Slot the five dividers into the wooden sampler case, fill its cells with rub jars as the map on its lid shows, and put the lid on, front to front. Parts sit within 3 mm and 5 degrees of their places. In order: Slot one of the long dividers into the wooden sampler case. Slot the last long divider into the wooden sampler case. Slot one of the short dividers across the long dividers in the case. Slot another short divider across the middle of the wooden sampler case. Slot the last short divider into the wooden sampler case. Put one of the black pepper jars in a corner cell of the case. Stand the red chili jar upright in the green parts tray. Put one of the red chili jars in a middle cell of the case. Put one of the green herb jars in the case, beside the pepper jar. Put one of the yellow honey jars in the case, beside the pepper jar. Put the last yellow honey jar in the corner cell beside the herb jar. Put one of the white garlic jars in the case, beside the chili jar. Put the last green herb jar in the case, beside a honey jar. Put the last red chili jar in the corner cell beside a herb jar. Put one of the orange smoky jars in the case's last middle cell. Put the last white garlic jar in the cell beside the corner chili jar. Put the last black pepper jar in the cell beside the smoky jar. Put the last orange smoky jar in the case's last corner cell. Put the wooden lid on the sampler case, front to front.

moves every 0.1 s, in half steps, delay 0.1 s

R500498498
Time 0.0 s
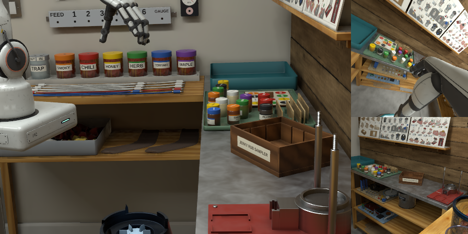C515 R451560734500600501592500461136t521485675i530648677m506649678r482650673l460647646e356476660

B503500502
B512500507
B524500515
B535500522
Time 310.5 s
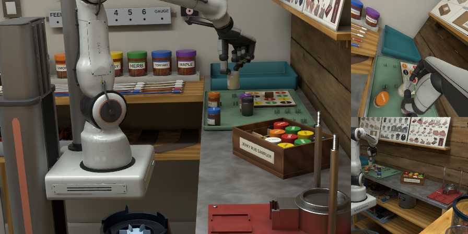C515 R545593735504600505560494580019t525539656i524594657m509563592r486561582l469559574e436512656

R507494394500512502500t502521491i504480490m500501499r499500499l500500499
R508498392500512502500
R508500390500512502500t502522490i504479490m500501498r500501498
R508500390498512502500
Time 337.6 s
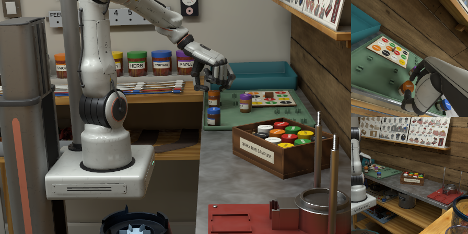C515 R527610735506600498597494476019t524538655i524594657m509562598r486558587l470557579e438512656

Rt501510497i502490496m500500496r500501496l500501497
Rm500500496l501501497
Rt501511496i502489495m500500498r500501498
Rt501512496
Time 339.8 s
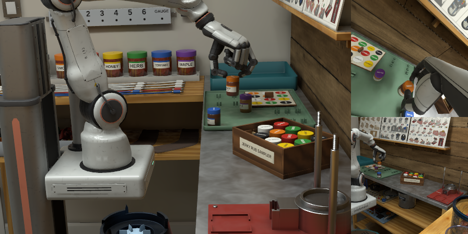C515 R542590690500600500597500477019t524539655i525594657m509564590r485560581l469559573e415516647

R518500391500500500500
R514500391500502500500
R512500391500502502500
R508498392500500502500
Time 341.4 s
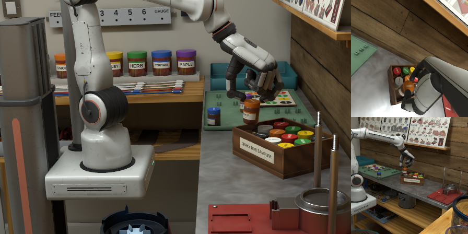C515 R545591611495600507597507478019t524539655i524594657m509564589r486561580l469559572e428513664

hold
hold
hold
hold
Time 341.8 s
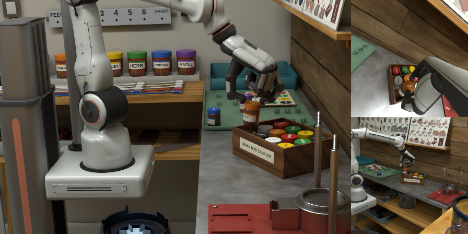C515 R545592611495600507597507478019t524539655i524594657m509564589r486561580l469559572e428513664

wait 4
R500500502
hold
R498498502
hold
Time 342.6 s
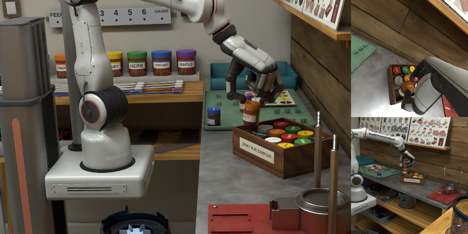C515 R545592611495600507597507478019t524539655i524594657m509564589r486561580l469559572e428513664

hold
R500510500500500502500
R498520500498500502500
R498534500496500501500
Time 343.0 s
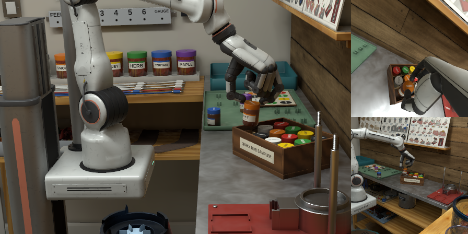C515 R545593611494600506597507477019t524539655i524594657m509564589r486561580l469559572e428513664

R498542500496500501500
R498550500
R498550500
R498544500
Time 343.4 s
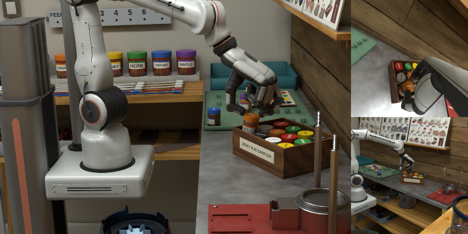C515 R544603611493600504597508477019t524539655i524594657m509564589r486561580l469559572e430513663

R500534500
R500522500
R498514500
R498506500
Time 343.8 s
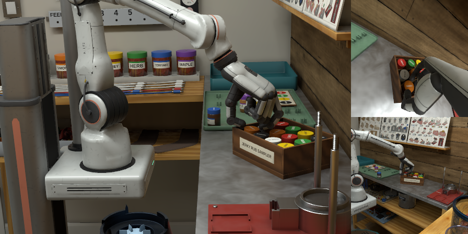C515 R545610611493600504597508477019t524539655i524594657m509564589r486561580l469559572e431513662

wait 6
Rt501511496i502489496
Rt500499500i500499500
Ri500501500
Rt500498500i500502500
hold
hold
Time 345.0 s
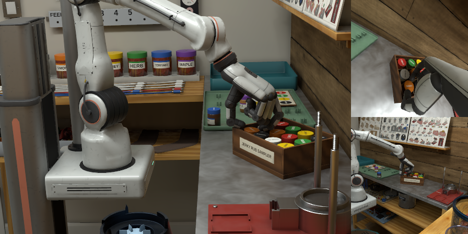C515 R545610611493600504597508477020t524538655i524595657m509564589r486561580l469559572e431513662

R498496500
R498486500t499497501
R498470500
R500454500t499500500i500501500m500499503r500499502l500499502
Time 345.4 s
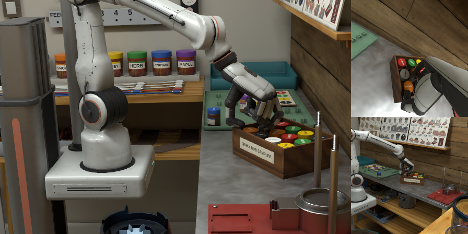C515 R544609611493600504597508477022t524536655i524596657m509564589r486561580l469559572e431513662

R500450500t500501499m500499508r500496505l500499504
R500454500t500502499m500497510r501497509l500498504
R500466500i500500499m500499510r500499506l501498508
R500478500m499500508r500500504l501500505
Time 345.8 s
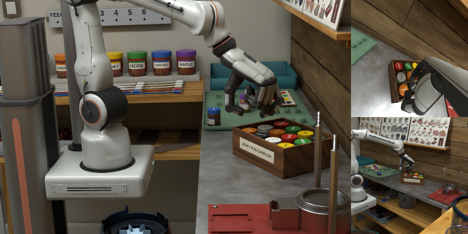C515 R544599611493600504597507477022t524536655i524597657m509562597r486557585l469558576e428513664

R500488500r499500503l501500504
Rm500501503r500500503l500500502
Rr500500503l500500502
Rm500500501r500500503l500500502
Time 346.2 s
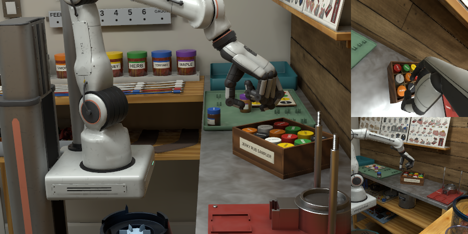C515 R544596611493600504597508477021t524537655i524596656m509562605r486558590l469556582e428513664

Rr500500503l501499502
Rt500499501i499501503l501499501
Rt501491511i498512514r500500501
Rt500473521i497531521
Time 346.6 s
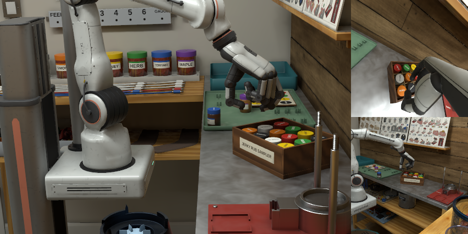C515 R544596611493600504597508477022t524537655i523598658m509562605r486558594l470556584e428513664

Rt501461520i498543516
Rt498460510i500536506
Rt498474501i501517500l500500501
Ri501507498
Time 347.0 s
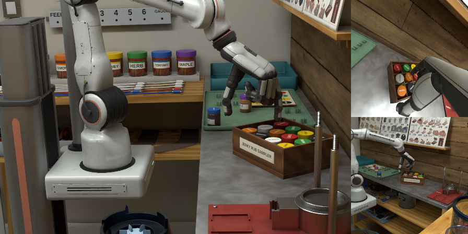C515 R544596611493600504597508477082t524498678i521641678m509562605r486557594l470556584e428513664

Rt499495498i500503499
hold
hold
hold
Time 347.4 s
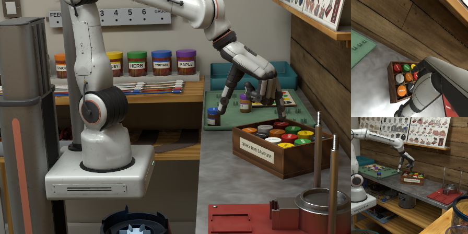C515 R544596611493600504597508477099t522485675i521649676m509562605r486557594l469556585e428513664

Rt500499500
hold
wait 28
R501498510t500510502i500488502
R505498523t500516502i500483502
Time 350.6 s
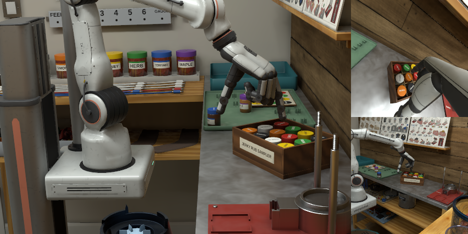C515 R544596611493600504597508477100t522484675i521648676m509562605r486557594l469556585e428513664

R510500546t500517501i500483501
R516502565498498498500t500512500i500487500
R520500583498496498500t500510500i500487500
R522500596500496498500t500512500i500487500
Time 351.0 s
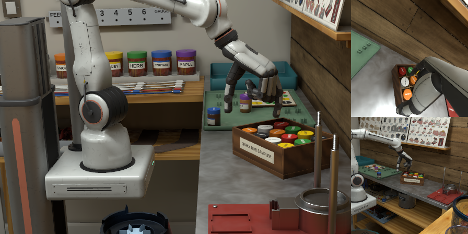C515 R547596620493600503597507478072t522502677i521629678m509562605r486557594l469556585e425514664

R524500600500496498500t500512500i500487500
R524502600t500510500i500488500
R524502600502496498500t500510500i500488500
R523502602502496498500t500510500i500488500
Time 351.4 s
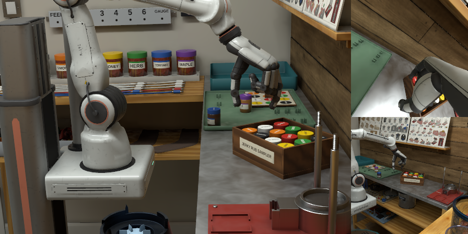C515 R552597644494600502598506480048t522517677i521610678m509562605r486557594l469556585e422514660

R526500600500496498500t500510500i500495500
R526500600500496498500t500510500i500496500
R526500600502496496500t500501500i500497500l501500500
R524502600t500510498i501485498m500500497r500500497l501500497
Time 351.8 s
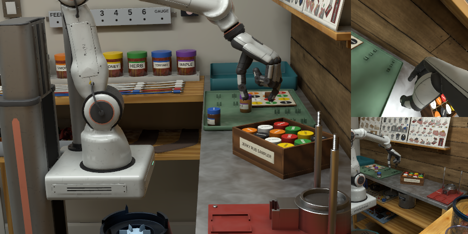C515 R558597667495600501598505483032t522529677i522603678m509562605r486557594l469556585e427513656

R524500600502496498500t500503500i500498500m500500501r500499500l501500500
R524502600502496498500t500509499i500494499m500500499r500500499l500500499
R524502600502496498500t501517497i501487497m500500497r500501497l500500497
R524500598502496498500t500499500i499503500m500500501r500500501l500500501
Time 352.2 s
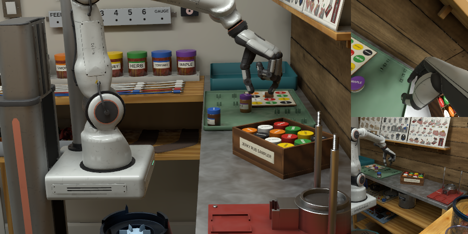C515 R563597686496600501599504485024t522534676i522596678m509561605r486557593l470556584e434512656

R524500598502496498500i499507501
R524500600502496498500
R524502598502496498500
R524500598501496496500
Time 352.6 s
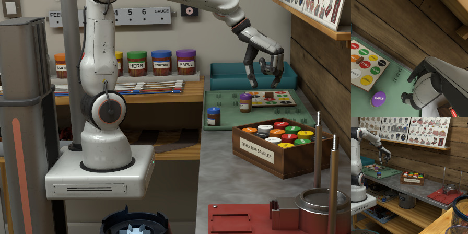C515 R569598711497600500599503488025t522533676i522599678m509561606r486557594l470556585e449513663

R524500598501496496500
R524500600502496498500
R524500598502496498500
R524500596
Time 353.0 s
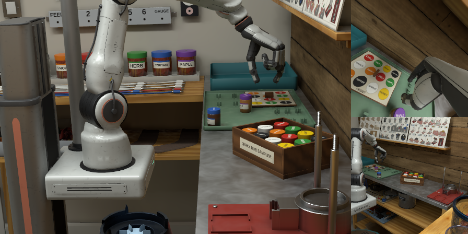C515 R574598733498600500600502490026t521533676i522599678m509562606r486557594l470556585e460516673

R524502596502496498500
R523508592502496498500
R517518575502496496500
R513530556
